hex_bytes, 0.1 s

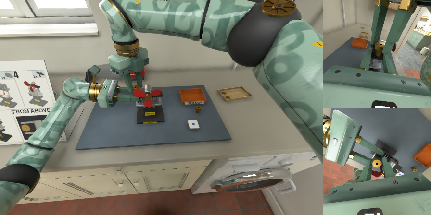R -94 261 357, 1 100 0, 66 -1 75, 31. L -98 299 357, 99 14 7, 7 -1 -100, 32. Base. Head -5 46. Camera 1353, 0 72 70, 100 0 0

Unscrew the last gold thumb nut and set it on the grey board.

7FC8007FC7FB804AD2B83800800800800800800FFF800800800800800
